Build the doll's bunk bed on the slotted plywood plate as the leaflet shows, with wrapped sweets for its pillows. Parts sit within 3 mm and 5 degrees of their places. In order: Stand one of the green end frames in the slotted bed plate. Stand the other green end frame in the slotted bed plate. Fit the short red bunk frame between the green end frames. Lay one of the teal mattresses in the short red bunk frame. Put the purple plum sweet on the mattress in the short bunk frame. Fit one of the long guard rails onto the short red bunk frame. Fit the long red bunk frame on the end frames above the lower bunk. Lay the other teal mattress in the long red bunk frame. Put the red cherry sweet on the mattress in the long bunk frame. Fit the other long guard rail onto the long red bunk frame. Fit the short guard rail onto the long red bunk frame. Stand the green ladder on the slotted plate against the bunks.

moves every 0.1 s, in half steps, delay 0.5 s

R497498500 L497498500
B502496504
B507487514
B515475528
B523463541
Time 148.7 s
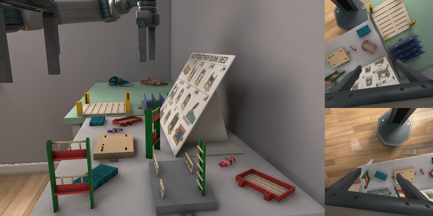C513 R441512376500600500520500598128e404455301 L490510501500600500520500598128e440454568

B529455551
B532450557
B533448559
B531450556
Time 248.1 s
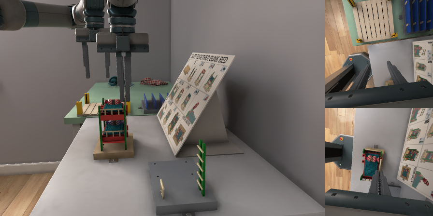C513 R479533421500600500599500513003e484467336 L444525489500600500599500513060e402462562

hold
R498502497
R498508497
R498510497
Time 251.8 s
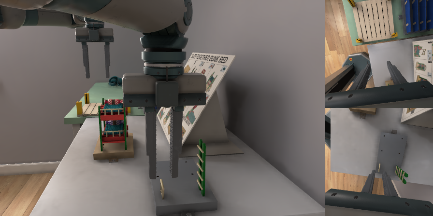C513 R505552352499600500599501513026e462477279 L444525489500600500599500513060e402461562

R495524504
R495538504
R495542504
R497536502
R498526501
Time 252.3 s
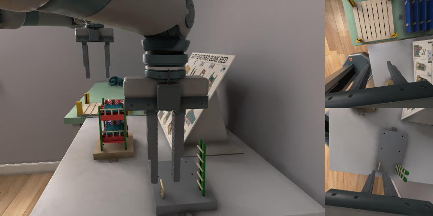C513 R505553352500600500599500513026e462477279 L444525489500600500599500513060e402461562

R498514501
Re502500503
hold
hold
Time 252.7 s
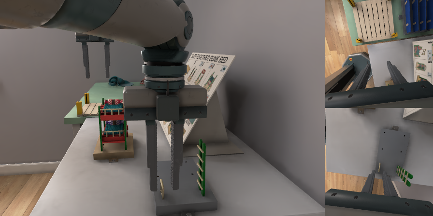C513 R505560352499600500599501513026e462480280 L444525489500600500599500513060e402461562

hold
R499498498502500499493
hold
R499498498500500500493
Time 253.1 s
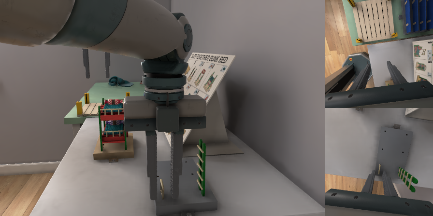C513 R505562352500600500599500513026e462481280 L444525489500600500599500513060e402461562

hold
R497498500500500500495
hold
R497498500500500500497
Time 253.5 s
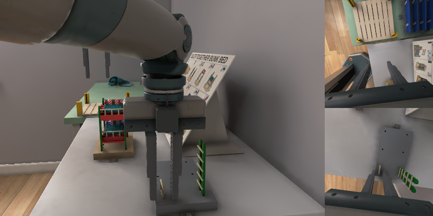C513 R505562352500600500599500513019e462481280 L444525489500600500599500513060e402461562

hold
R500496500500500500497
R499486498
R499468498
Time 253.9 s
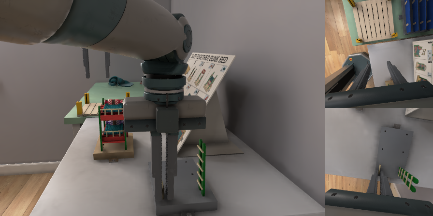C513 R505562352500600500599500513009e462481280 L444525489500600500599500513060e402461562

R497442500500500500504
R497420502
R493408510
R487408519
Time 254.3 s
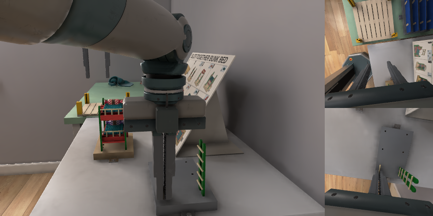C513 R505561352500600500599500513003e462481280 L444525489500600500599500513060e402461562

R475418537e518460519
R464430556e524464530 Le503500498
R448444579e533474545
R438454596e542476561
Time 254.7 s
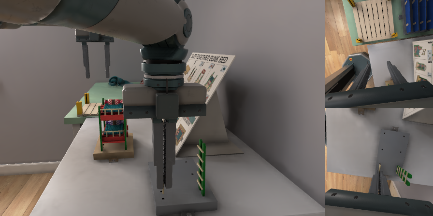C513 R505553353500600500599500513003e462476279 L444525489500600500599500513060e402461562

R429464610
R425466615
R425464618
R425466618
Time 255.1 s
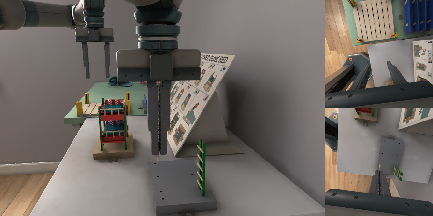C513 R501540359500600500599500513003e465470283 L444525489500600500599500513060e402462562

R425466618
R423466619
R423466619
R425466618e531472625
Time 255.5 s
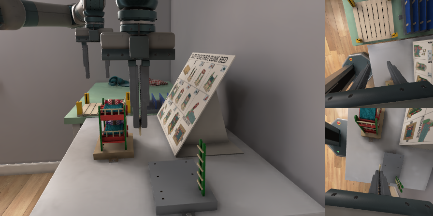C513 R489533379500600500599500513003e473467296 L444525489500600500599500513060e402461562

R425466615
R429470610
R437484597
R447502580
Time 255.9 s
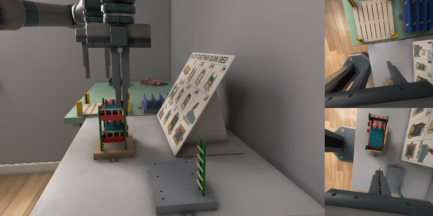C513 R479528396500600500599500513003e480464314 L444525489500600500599500513060e402461562

R462524557
R474542536
R486546518
R492540506
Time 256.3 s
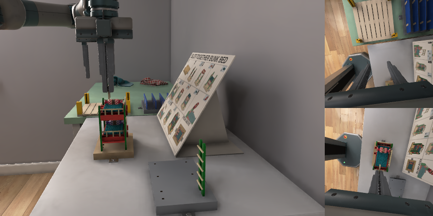C513 R468524415500600499599500513003e483459334 L444525489500600500599500513060e402461562

R496524501
hold
hold
hold
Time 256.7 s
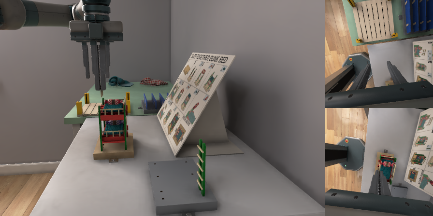C513 R462529425499600500599501513003e484463343 L444525489500600500599500513060e402461562

hold
R499500496
R499502496
R499504496
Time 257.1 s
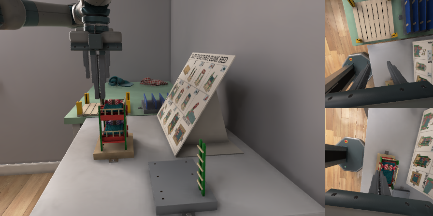C513 R461532425500600500599500513003e484465343 L444525489500600500599500513060e402461562

R499506498
R499506498
R499504498500500497500
R499504498
hold
R498502497500500500500
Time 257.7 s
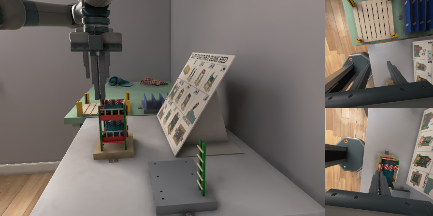C513 R461533425500600500599500513003e484465343 L444525489500600500599500513060e402461562

hold
hold
hold
R499502498
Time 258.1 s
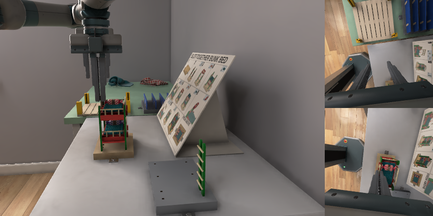C513 R461534425501600500599499513003e484466343 L444525489500600500599500513060e402461562

R499506498
R499510498
R497510500
hold
R498504497500500500511
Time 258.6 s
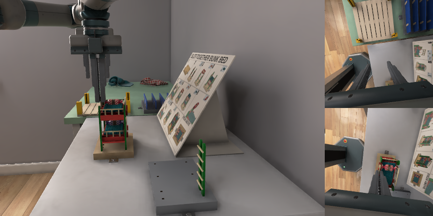C513 R461534425500600500599500513003e484466343 L444525489500600500599500513060e402461562

R498500497
hold
hold
R499496498
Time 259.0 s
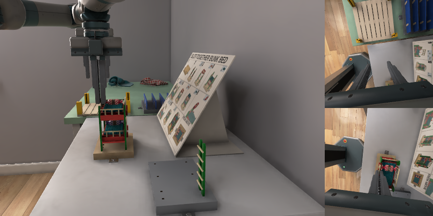C513 R461535425500600500599500513003e484467343 L444525489500600500599500513060e402461562

R499480498
R499462496500498500500
R506446488500494500500
R515438477500486500500
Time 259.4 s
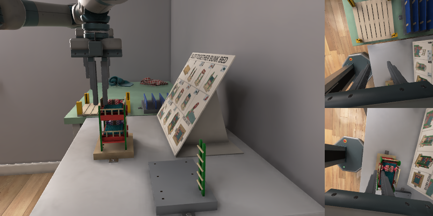C513 R461536425500600500599500513014e484467343 L444525489500600500599500513060e402461562

R531448461499474498500
R544464444497464500536
R555484433496456498500
R561498427496454498500
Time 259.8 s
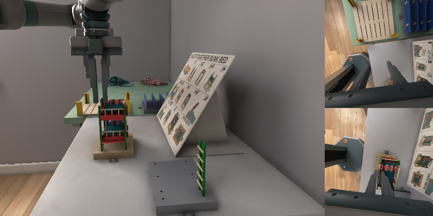C513 R462532424500600500599500514014e484465343 L444525489500600500599500513060e402461562

R563506423496452498500
R563508423496450498500
R563508423496450498500
R563510423496450498500e485504427
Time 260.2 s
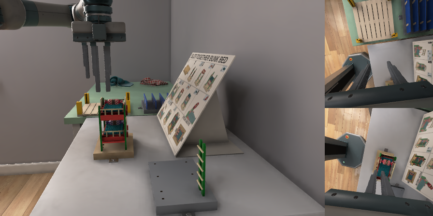C513 R467525418501600499596500527035e484461335 L444525489500600500599500513060e402461562

R563510423495450496500
R566510423496450495500
R564508424496448495500
R566508423498450497500
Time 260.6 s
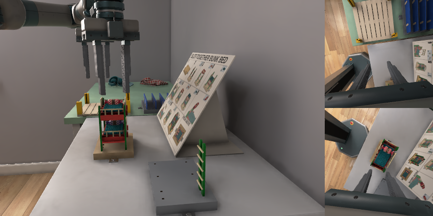C513 R478526405502600497583500555050e482463322 L444525489500600500599500513060e402461562

R563510423498450497500
R563510423498450497500
R564510424496450495500
R564510424498448494500
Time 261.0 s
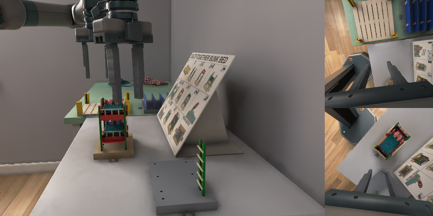C513 R487528395504600496568500574050e479463311 L444525489500600500599500513060e402461562

R564510424498448494500
R564508424499450496500
R562508426499450496500
R562508428499452496500
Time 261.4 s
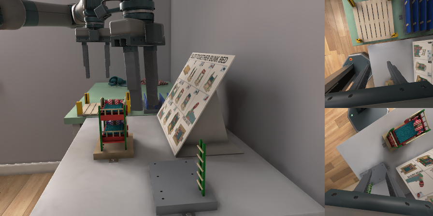C513 R498529383507600497544500590050e475465300 L444525489500600500599500513060e402461562

R555508436499456496500
R545506446499464496500
R534504461499472496500
R523502471499480496500e492494489
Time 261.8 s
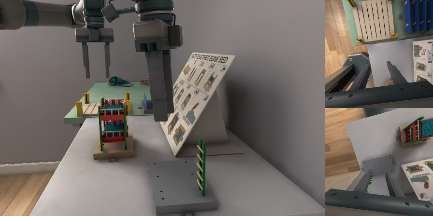C513 R509531369510600499514500599050e470466291 L444525489500600500599500513060e402461562

R514500482e497498492
Re497498500
hold
hold
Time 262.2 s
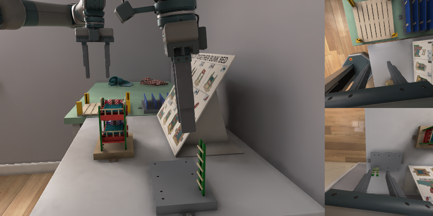C513 R517533361512599501494500600050e467467285 L444525489500600500599500513060e402461562

hold
hold
R494510502
R494524505
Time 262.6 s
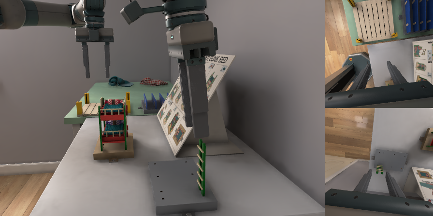C513 R519533358513599502487500599050e466467284 L444525489500600500599500513060e402461562

R492542506
R494550505
R494546502
R496536501
hold
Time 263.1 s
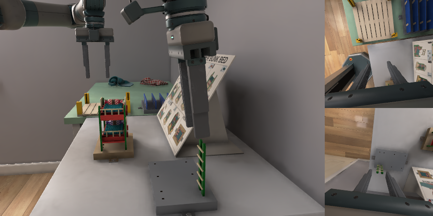C513 R519534358513599502487500599050e466468284 L444525489500600500599500513060e402461562

hold
hold
hold
R499500498500500500495
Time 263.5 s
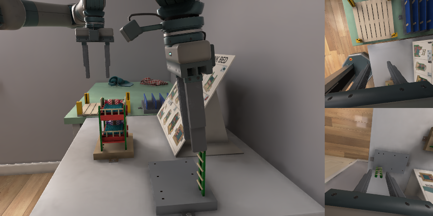C513 R519542359513599501487500599050e466471285 L444525489500600500599500513060e402461562

hold
R499498498500500500495
R498498501
R498498501500500500495
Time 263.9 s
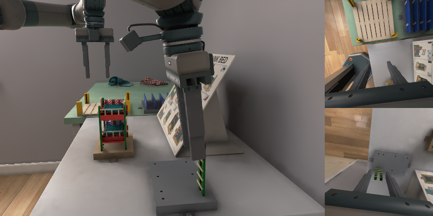C513 R518543359513599501487500599050e466472285 L444525489500600500599500513060e402461562

hold
R497498500500500500495
hold
R497498500500500500495
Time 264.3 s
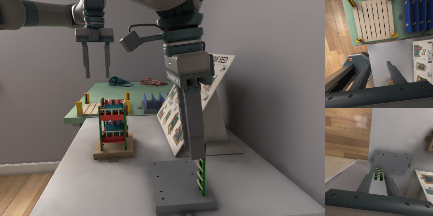C513 R519543359513599501487500599035e466472285 L444525489500600500599500513060e402461562

hold
R499490498
R499478498
R496458501
